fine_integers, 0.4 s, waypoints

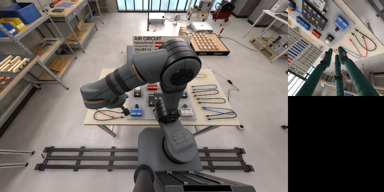R 316 292 317, 49 -6 -87, -86 13 -49, 24. Base. Head 0 57. Camera 10 170 816, 54 0 -84, 0 -100 0
31582,29158,31686,-17960,20771,-5410,2435,0,0,0,-18,9984

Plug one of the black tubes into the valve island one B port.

31542,29040,31727,-17952,20766,-5397,2439,91,7950,-6,-24,9985
